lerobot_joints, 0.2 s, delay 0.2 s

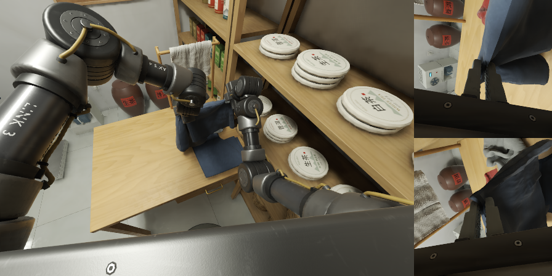R joints 33 -11 1 94 5 -89 70, 695 -163 1134, 61 18 -77, -74 -22 -64, 9. L joints 104 -8 -127 88 -67 -22 113, 632 52 1132, 61 18 -77, -74 -21 -64, 8. Torso joints 941. Base. Head -6 54. Camera 123 -7 1627, 58 -6 -81, -10 -100 0
{"right_j1.pos": 33.5, "right_j2.pos": -10.5, "right_j3.pos": 0.8, "right_j4.pos": 93.8, "right_j5.pos": 5.1, "right_j6.pos": -88.7, "right_j7.pos": 70.5, "right_grip.pos": 9, "left_j1.pos": 103.7, "left_j2.pos": -7.8, "left_j3.pos": -127.1, "left_j4.pos": 87.8, "left_j5.pos": -66.7, "left_j6.pos": -21.9, "left_j7.pos": 113.1, "left_grip.pos": 8, "t1.pos": 941.5, "forward.pos": 0.0, "left.pos": 0.0, "turn_left.pos": 0.0, "pan.pos": -5.6, "tilt.pos": 54.3}

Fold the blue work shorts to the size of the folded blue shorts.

{"right_j1.pos": 39.3, "right_j2.pos": -10.8, "right_j3.pos": 3.7, "right_j4.pos": 82.3, "right_j5.pos": 4.6, "right_j6.pos": -82.7, "right_j7.pos": 69.2, "right_grip.pos": 5, "left_j1.pos": 100.2, "left_j2.pos": -7.4, "left_j3.pos": -125.4, "left_j4.pos": 75.8, "left_j5.pos": -64.1, "left_j6.pos": -20.9, "left_j7.pos": 101.6, "left_grip.pos": 5, "t1.pos": 940.9, "forward.pos": 0.0, "left.pos": 0.0, "turn_left.pos": 0.0, "pan.pos": -5.6, "tilt.pos": 54.3}
